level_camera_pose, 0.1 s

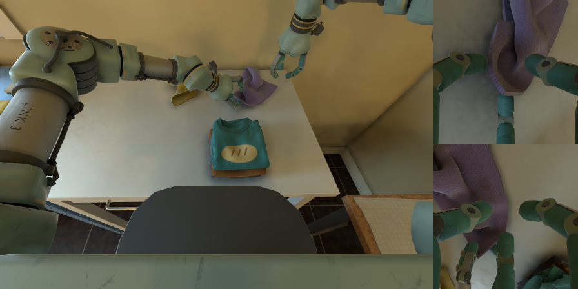R 225 346 554, 0 98 18, 0 18 -98, 31, tips 0 -24 146, 20 12 146, -20 12 146. L 78 446 551, 61 67 42, 55 -74 38, 41, tips 0 29 146, 25 -14 146, -25 -14 146. Base. Head 0 54. Camera 1286, 0 82 58, 100 0 0
R556586388500598518500518402031t500500500i500500500m500500500 L519612388561567542555426538041t500500500i500500500m500500500 B500500500 E500500

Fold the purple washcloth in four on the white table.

R556587388500598518500518402032t500499500 L520611388561567542555426538042i499500500 E500499
